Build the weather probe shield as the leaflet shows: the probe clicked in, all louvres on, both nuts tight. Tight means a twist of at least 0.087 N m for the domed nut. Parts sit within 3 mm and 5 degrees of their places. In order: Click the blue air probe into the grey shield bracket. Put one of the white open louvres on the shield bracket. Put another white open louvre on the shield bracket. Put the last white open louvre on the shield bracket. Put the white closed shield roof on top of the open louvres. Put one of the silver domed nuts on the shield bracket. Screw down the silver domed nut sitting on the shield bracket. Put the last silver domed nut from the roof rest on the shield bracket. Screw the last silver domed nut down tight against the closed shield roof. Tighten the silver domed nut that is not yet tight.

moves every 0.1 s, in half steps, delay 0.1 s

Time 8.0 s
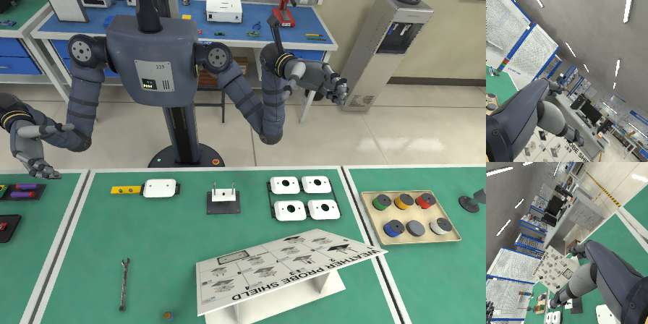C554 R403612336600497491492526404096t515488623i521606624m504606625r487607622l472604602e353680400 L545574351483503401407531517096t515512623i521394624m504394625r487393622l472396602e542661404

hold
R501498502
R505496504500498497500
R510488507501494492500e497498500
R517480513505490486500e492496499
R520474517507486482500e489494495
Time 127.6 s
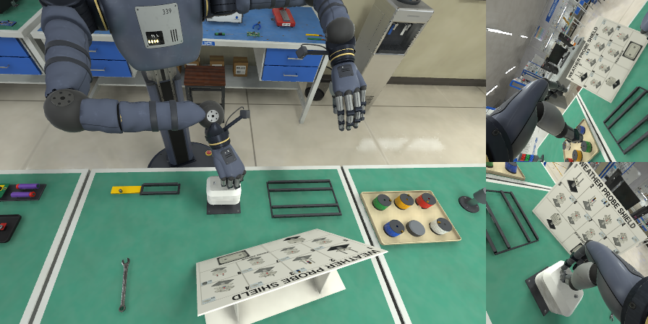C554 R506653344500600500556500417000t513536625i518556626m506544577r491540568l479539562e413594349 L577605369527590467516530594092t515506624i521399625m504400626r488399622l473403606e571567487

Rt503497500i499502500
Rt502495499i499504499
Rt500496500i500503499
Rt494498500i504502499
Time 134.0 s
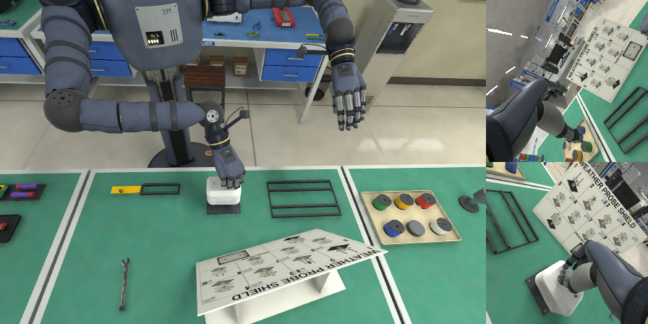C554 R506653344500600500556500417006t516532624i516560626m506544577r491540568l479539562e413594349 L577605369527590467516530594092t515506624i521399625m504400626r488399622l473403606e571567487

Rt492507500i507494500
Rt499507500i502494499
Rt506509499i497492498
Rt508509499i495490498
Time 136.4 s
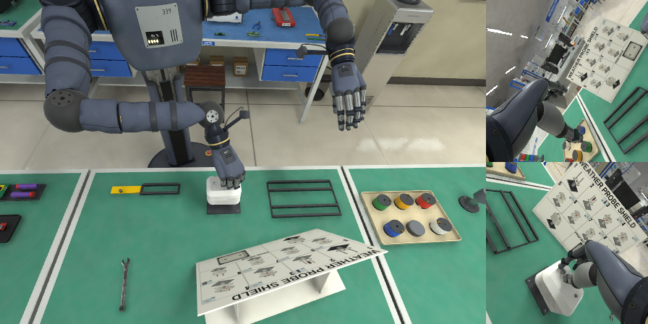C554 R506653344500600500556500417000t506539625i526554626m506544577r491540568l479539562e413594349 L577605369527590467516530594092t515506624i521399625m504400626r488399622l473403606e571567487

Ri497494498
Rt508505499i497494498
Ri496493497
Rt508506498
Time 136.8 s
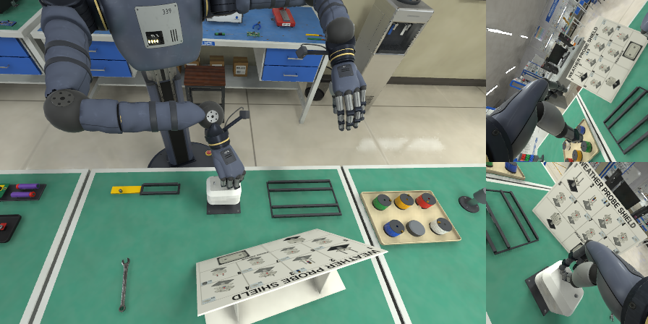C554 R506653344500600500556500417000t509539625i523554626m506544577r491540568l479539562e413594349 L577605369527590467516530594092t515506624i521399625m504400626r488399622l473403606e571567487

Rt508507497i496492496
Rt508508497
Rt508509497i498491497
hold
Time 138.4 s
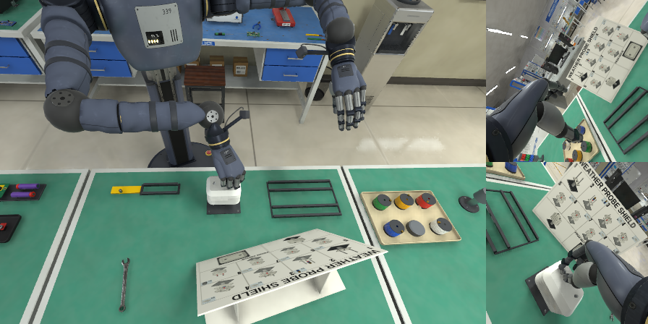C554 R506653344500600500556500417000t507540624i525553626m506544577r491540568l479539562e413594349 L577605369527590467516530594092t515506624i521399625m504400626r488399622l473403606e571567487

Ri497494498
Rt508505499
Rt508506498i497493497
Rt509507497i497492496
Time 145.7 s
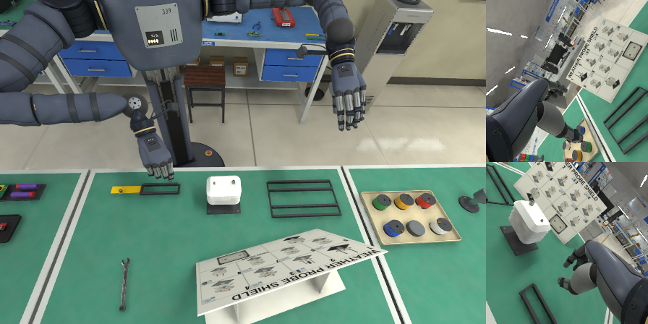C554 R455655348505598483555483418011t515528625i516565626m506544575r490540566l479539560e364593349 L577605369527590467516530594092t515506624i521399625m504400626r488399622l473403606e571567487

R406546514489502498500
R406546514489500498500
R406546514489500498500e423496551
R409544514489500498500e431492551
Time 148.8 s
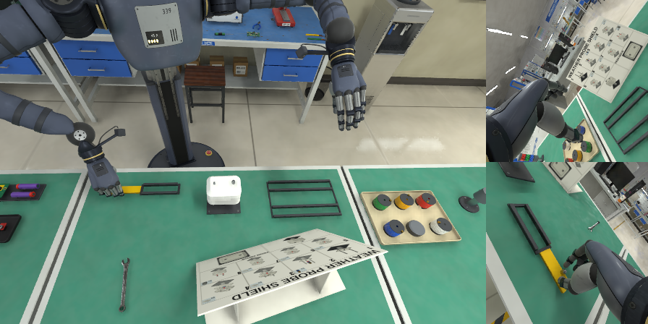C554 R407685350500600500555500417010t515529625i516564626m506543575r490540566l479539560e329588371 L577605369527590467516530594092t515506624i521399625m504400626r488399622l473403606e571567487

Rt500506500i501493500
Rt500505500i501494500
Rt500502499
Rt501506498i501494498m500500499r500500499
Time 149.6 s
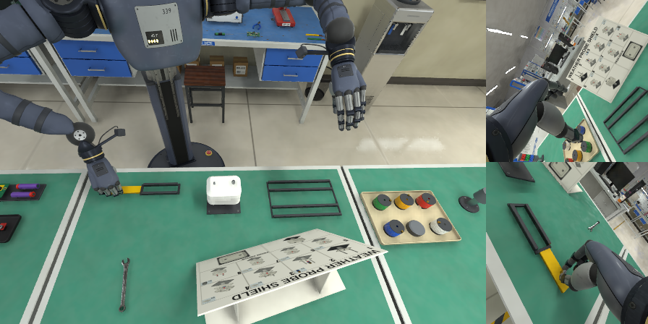C554 R407685350500600500555500417000t515536624i516556626m506544572r490540564l479539557e329588371 L577605369527590467516530594092t515506624i521399625m504400626r488399622l473403606e571567487

R512452499m500500497
R525444497i502489496m500500497r500500497l500500498
R549442496m500500497r500500497l500500498e520488476
R572444494
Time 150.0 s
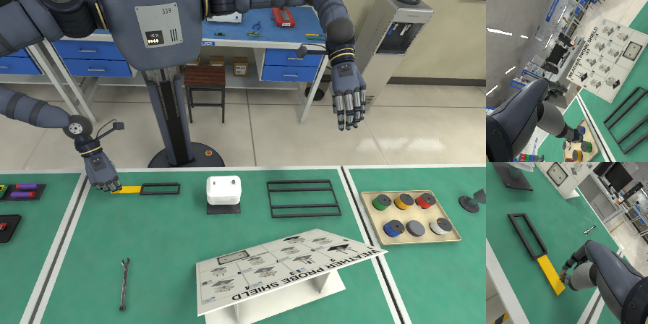C554 R409676350500600500555500417000t514536625i516556626m506544568r491540561l479540555e327585372 L577605369527590467516530594092t515506624i521399625m504400626r488399622l473403606e571567487

R589450492t502510497m500500497r499501497l500501498
R597456494
R599456492m500500497l500501499
R599456492e590496440
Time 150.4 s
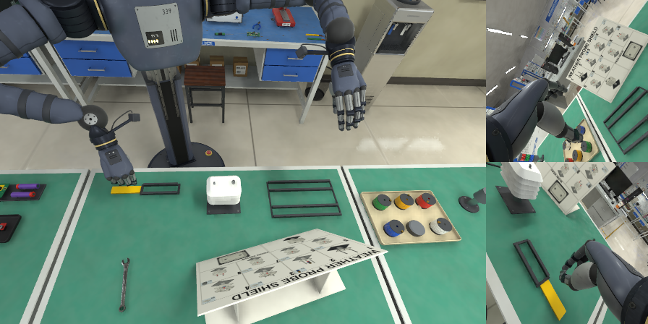C554 R427666349500600500555500417000t515536625i516556626m506544565r490541557l479540552e339585361 L577605369527590467516530594092t515506624i521399625m504400626r488399622l473403606e571567487

R599456492m500501498r500502499l500501499e599492445
R599456492e597492454
R600458494e595490460
R599458492e595488468
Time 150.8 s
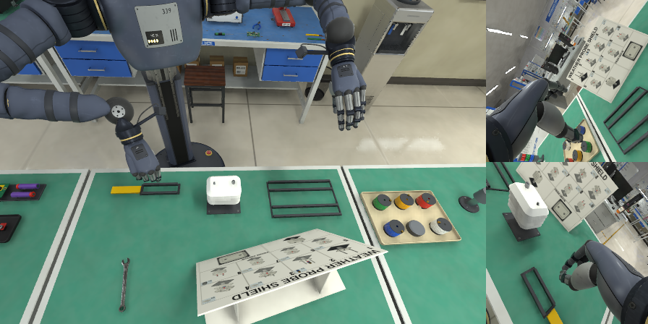C554 R448656347500600500555500417000t515536625i516556626m506545563r490542556l478541551e359584350 L577605369527590467516530594092t515506624i521399625m504400626r488399622l473403606e571567487

R600462491e597486474
R600468491e597488481
R599478490e596496489
R592490490e588500495 Le500504497
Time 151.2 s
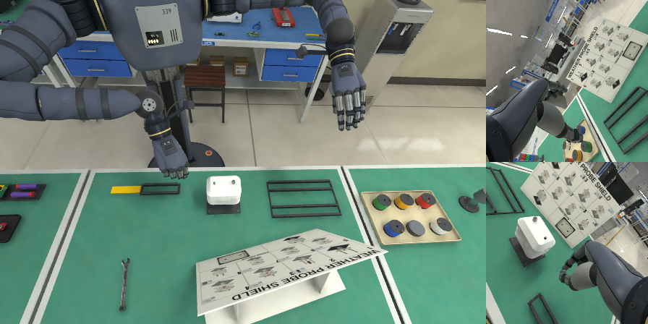C554 R469648346500600500555500417000t515536625i516556626m506545563r490543556l478542551e380581344 L577605369527590467516530594092t515506624i521399625m504400626r488399622l473403606e571567487

R579500492
R565502490
R547502493
R531504495
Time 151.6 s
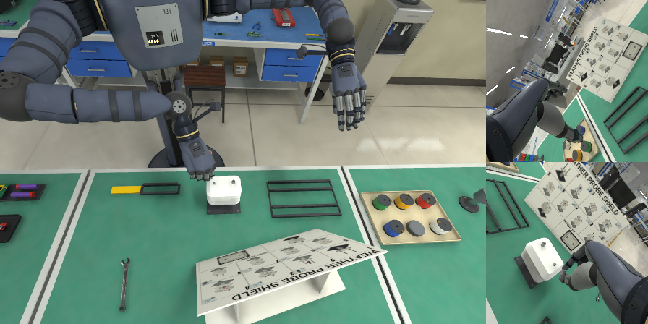C554 R487647344499600500555501417000t515536625i516556626m506545563r490543556l478542551e396582344 L577605369527590467516530594092t515506624i521399625m504400626r488399622l473403606e572567487

R515504497
R504500499
hold
hold
R499502498
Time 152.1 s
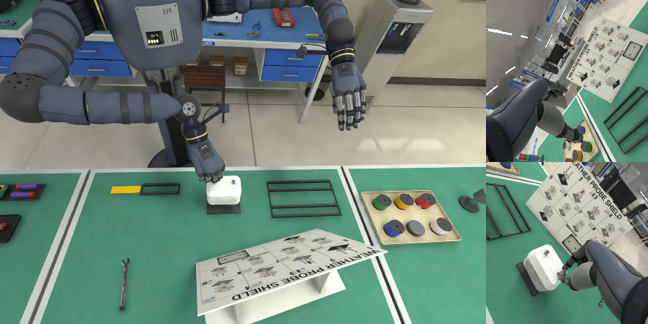C554 R491648343500600500555500417000t515536625i516556626m506545563r490543556l478542551e400583344 L577605369527590467516530594092t515506624i521399625m504400626r488399622l473403606e572567487

R499504498
R500510500
R500514500
R500514500
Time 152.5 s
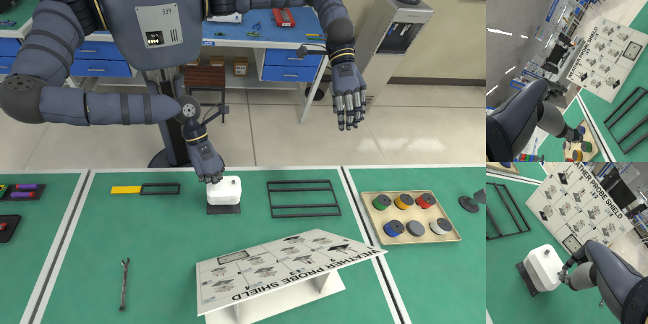C554 R491649343500600500555500417000t515536625i516556626m506545563r490543556l478542551e400584344 L577605369527590467516530594092t515506624i521399625m504400626r488399622l473403606e572567487

R500510500
R500508500
R498506501
R498504501
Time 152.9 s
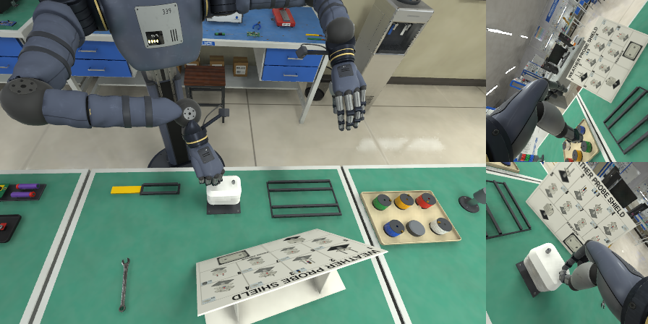C554 R491652343500600500555500417000t515536625i516556626m506545563r490543556l478542551e400585345 L577605369527590467516530594092t515506624i521399625m504400626r488399622l473403606e572567487

R500504500
hold
hold
R498500501
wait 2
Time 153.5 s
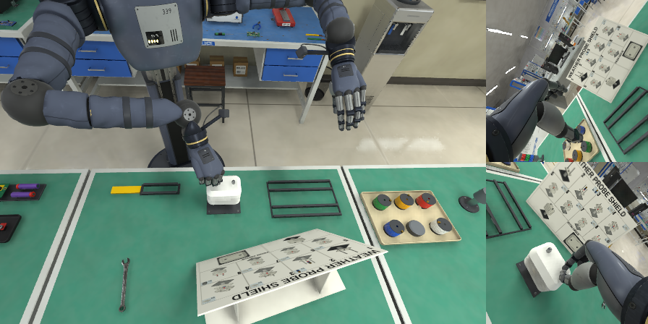C554 R491652343500600500555500417000t515536625i516556626m506545563r490543556l478542551e400586345 L577605369527590467516530594092t515506624i521399625m504400626r488399622l473403606e572567487

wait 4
Rt501504499i501496499m500500501r500500501l500500501
Rt500496500i500504500m500500502r500499502l500499502
Rt498495500i501504500m500500503r500499503
Rt495497500i504502500l501499502
Rt492501500i508499500m500500502r500500502
R500500500t491505500i509496500m500499502l501500501
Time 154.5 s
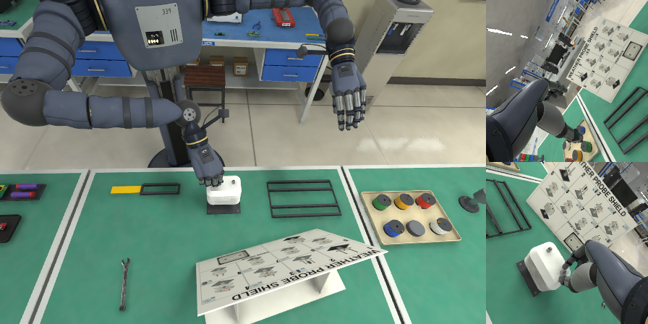C554 R491652343500600500555500417005t513532625i518560626m506545565r490541559l478540553e400586345 L577605369527590467516530594092t515506624i521399625m504400626r488399622l473403606e572567487

Rt494506500i506495500r500500501l500500501
Rt500507500i500494499m500500502r500500501l500500501
Rt506509499i496491498r500500501l500500501
Rt509509498i495490497r500500501
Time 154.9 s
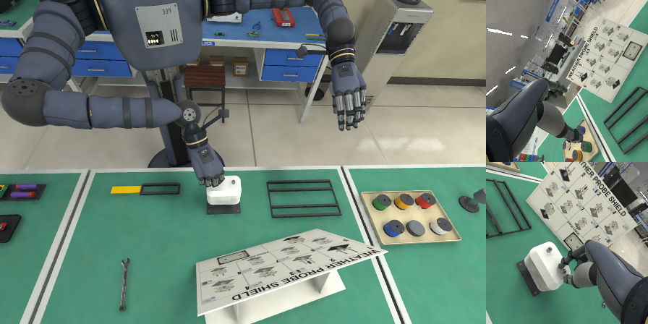C554 R491652343500600500555500417000t505538625i526555626m506544568r490541560l478540555e400586345 L577605369527590467516530594092t515506624i521399625m504400626r488399622l473403606e572567487

Rt508505499i496493498
Rt508504499i497494498
Rt508505499r500500501
Rt508506498i497493497m500500501l500500501
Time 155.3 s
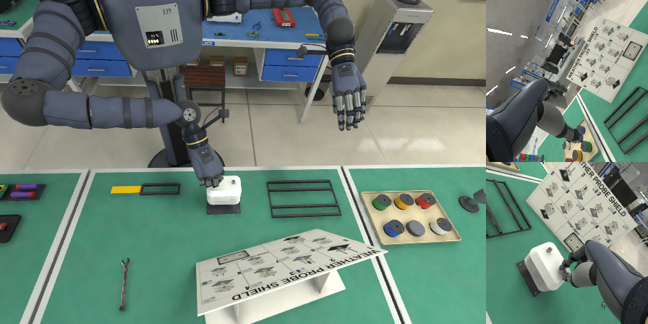C554 R491652343500600500555500417000t508539625i523554626m506545569r490541561l478540555e400586345 L577605369527590467516530594092t515506624i521399625m504400626r488399622l473403606e572567487

Rt508507498
Ri497492496
Rt507509497i497491496l501500500
Rt507509497
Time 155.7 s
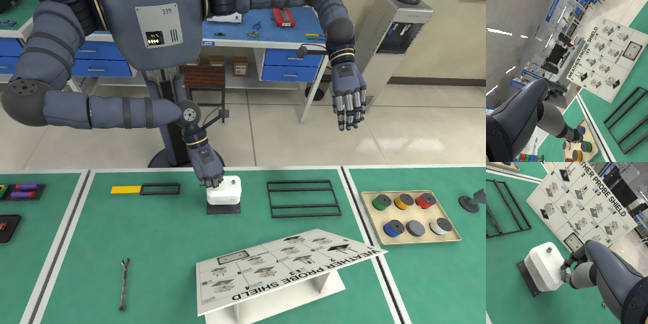C554 R491652343500600500555500417000t511537625i520555626m506545569r490541562l478540556e400586345 L577605369527590467516530594092t515506624i521399625m504400626r488399622l473403606e572567487

Rt507510497
Rt503499500i500501500
Rt502496500i500504500
Rt501495500i500504500
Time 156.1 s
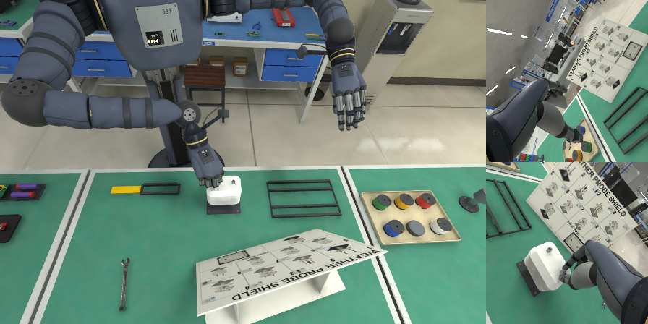C554 R491653343500600500555500417000t515536625i516556626m506545569r490542562l479540556e400586345 L577605369527590467516530594092t515506624i521399625m504400626r488399622l473403606e572567487

Rt497497500i502502500
Rt492500500i506500500
Rt489504500i509496500
Rt491506500i509495500
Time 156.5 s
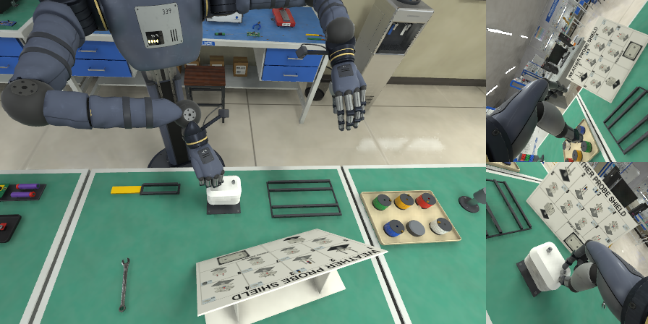C554 R491652343500600500555500417006t512532625i519560626m506545569r490542562l479540556e400586345 L577605369527590467516530594092t515506624i521399625m504400626r488399622l473403606e572567487

Rt497507499i503494499
Rt504508499i498492499
Rt509509498i495490497
Rt509505499i496493498
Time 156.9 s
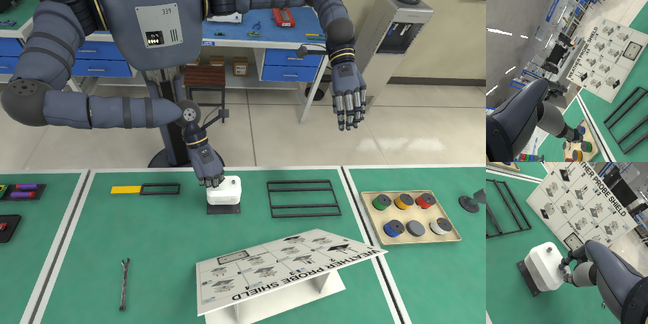C554 R491652343500600500555500417000t505538625i526554626m506545569r490542562l479540556e400586345 L577605369527590467516530594092t515506624i521399625m504400626r488399622l473403606e572567487

hold
Rt508505499i497494498
R498500501
Rt508506498i497493497
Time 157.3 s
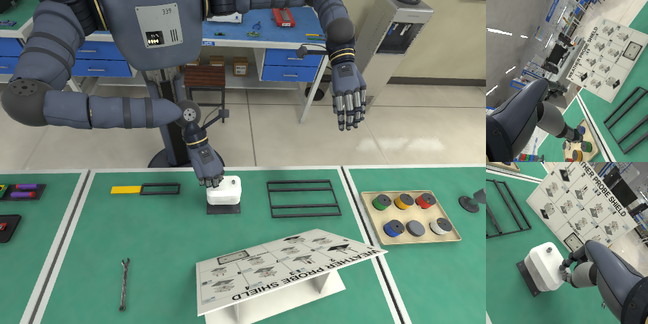C554 R491652343500600500555500417000t509539625i523554626m506545569r490542562l479540556e400586345 L577605369527590467516530594092t515506624i521399625m504400626r488399622l473403606e572567487

Rt508507498i496492497
Rt508508497
Rt508509497i498491496
hold
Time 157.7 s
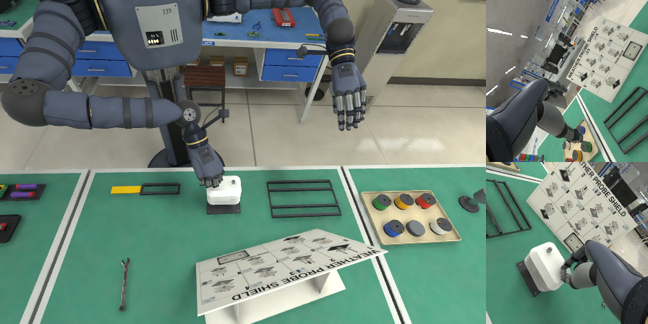C554 R491652343500600500555500417000t511537625i519556627m506545569r490542562l479540556e400586345 L577605369527590467516530594092t515506624i521399625m504400626r488399622l473403606e572567487

Rt503499500i499500499
Rt502497500i499502500
Rt501495500i499504500
Rt499496500i501503500
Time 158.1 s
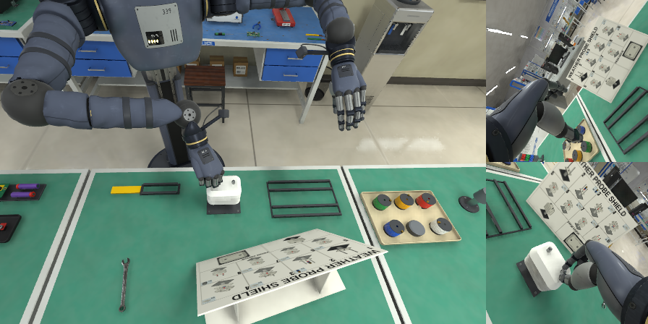C554 R491653343500600500555500417001t515535625i516558626m506545569r490542562l479540556e400586345 L577605369527590467516530594092t515506624i521399625m504400626r488399622l473403606e572567487

Rt494498500i505501500
Rt490503500i508497500
Rt490505500i509495500
Rt494506499i505494499
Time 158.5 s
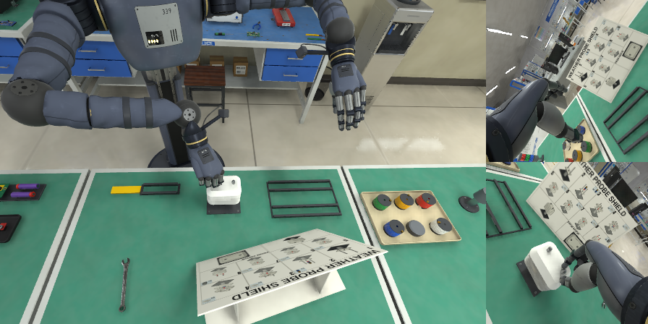C554 R491652343500600500555500417005t510532625i521560626m506545569r490542562l479540556e400586345 L577605369527590467516530594092t515506624i521399625m504400626r488399622l473403606e572567487

Rt501507499i500493498
Rt507509499i496491498
Rt509509499i495490498
Rt508505500i496494499
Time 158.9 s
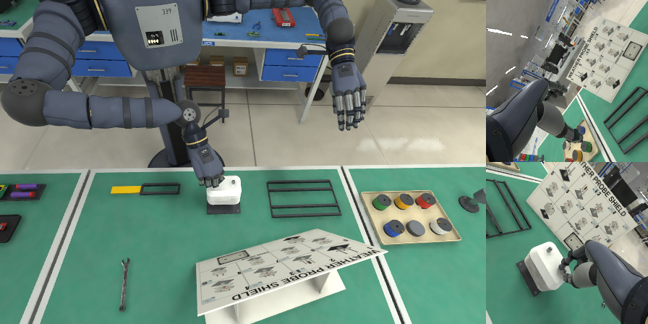C554 R491652343500600500555500417000t507540624i525553626m506545569r490542562l479540556e400586345 L577605369527590467516530594092t515506624i521399625m504400626r488399622l473403606e572567487

hold
Rt508505499i498493497
Rt508506498i498493497
Rt508507497i497493496
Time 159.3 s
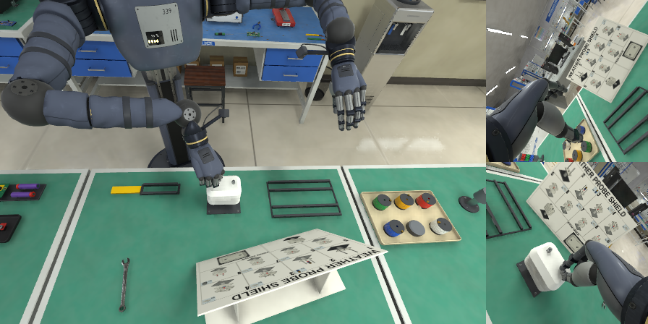C554 R491652343500600500555500417000t509539625i522554627m506545569r490542562l479540556e400586345 L577605369527590467516530594092t515506624i521399625m504400626r488399622l473403606e572567487

Rt509508497
Ri497492496
Rt507509497
hold
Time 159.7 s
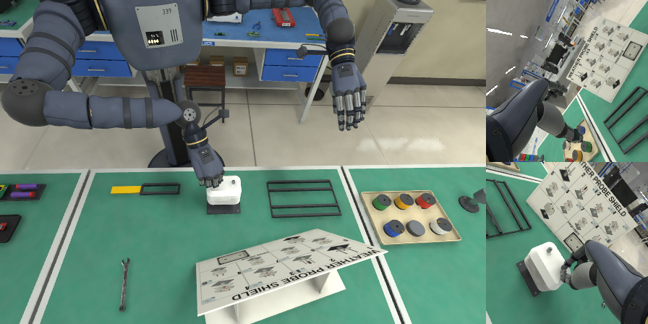C554 R491652343500600500555500417000t512537625i519556626m506545569r490542562l479540556e400586345 L577605369527590467516530594092t515506624i521399625m504400626r488399622l473403606e572567487

Rt501498500i499501500
Rt501495500i500504500
Rt500495500
Rt496497500i503502500
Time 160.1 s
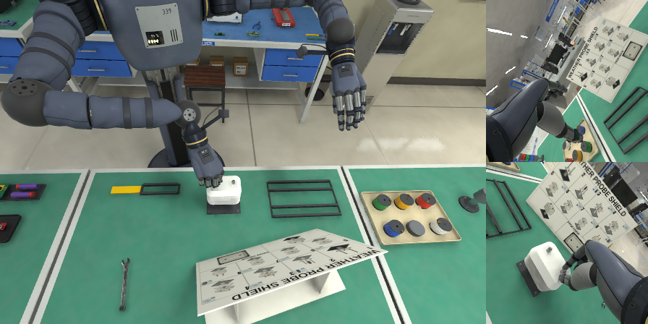C554 R491653343500600500555500417002t515534625i516559626m506545570r490542562l479540556e400586345 L577605369527590467516530594092t515506624i521399625m504400626r488399622l473403606e572567487

Rt492501500i508499500
Rt490505500i510496500
Rt493506500i507494500
Rt498507499i501494499
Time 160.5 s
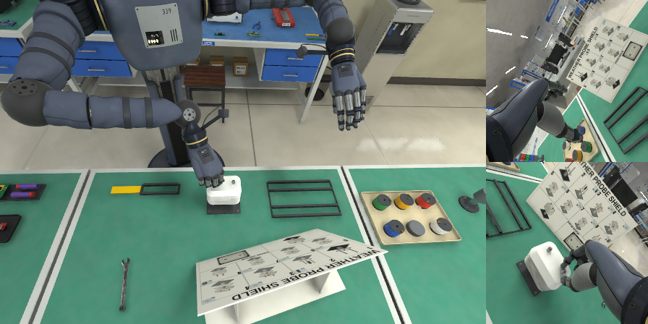C554 R491653343500600500555500417003t508533625i524559626m506545569r490542562l479540556e400586345 L577605369527590467516530594092t515506624i521399625m504400626r488399622l473403606e572567487

Rt505508499i497492498
Rt508509498i495490497
Rt508505500i496493498
Rt508504500
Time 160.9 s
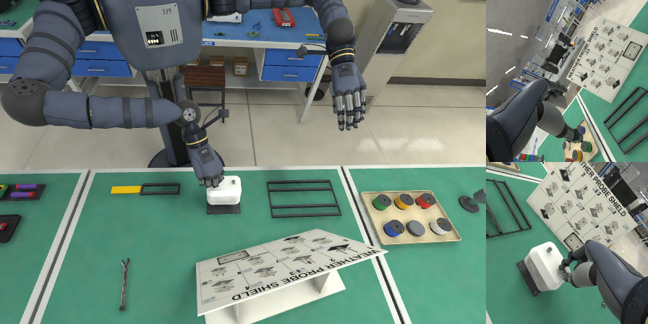C554 R491652343500600500555500417000t507540624i524553626m506545569r490542562l479540556e400586345 L577605369527590467516530594092t515506624i521399625m504400626r488399622l473403606e572567487

Rt508505499
Rt508506498i497493497
hold
Rt508507497i497492496
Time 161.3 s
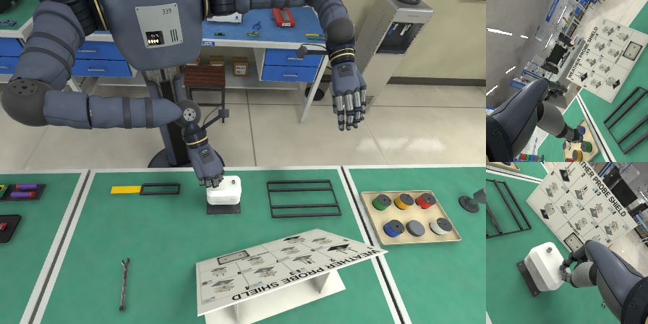C554 R491652343500600500555500417000t509539625i522554626m506545569r490542562l479540556e400586345 L577605369527590467516530594092t515506624i521399625m504400626r488399622l473403606e572567487

Rt508508497i497491496
hold
Ri499490497
Rt502499500i499500500
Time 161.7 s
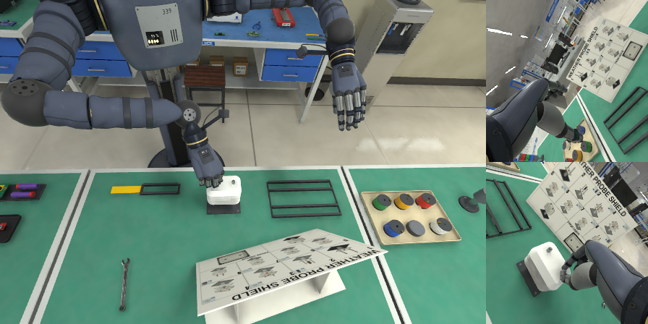C554 R491653343500600500555500417000t514537625i517556626m506545569r490542562l479540556e400586345 L577605369527590467516530594092t515506624i521399625m504400626r488399622l473403606e572567487

Rt501496500i499503500
Rt501495500i500504500
Rt498497500i502502500
Rt493500500i506500500
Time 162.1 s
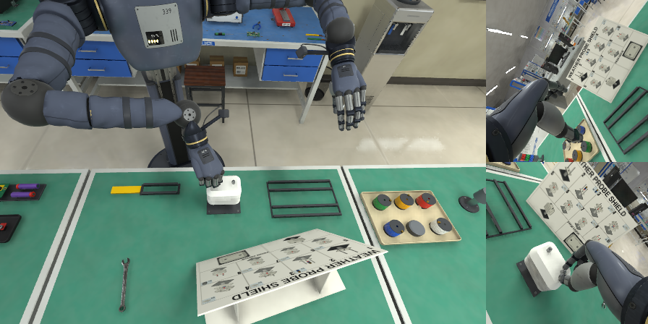C554 R491653343500600500555500417004t516533625i516559626m506545570r490542562l479540556e400586345 L577605369527590467516530594092t515506624i521399625m504400626r488399622l473403606e572567487

R500500500t490503500i509497500
Rt491505500i509495500
Rt496506499i504494499
Rt502508499i498492498
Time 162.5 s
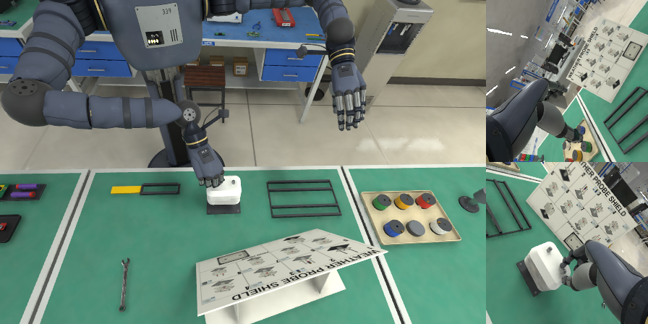C554 R491653343500600500555500417002t506534625i525558627m506545570r490542562l479540556e400586345 L577605369527590467516530594092t515506624i521399625m504400626r488399622l473403606e572567487

Rt507509499i495491498
Rt508509499i496491498
Rt508505500i497494498
hold
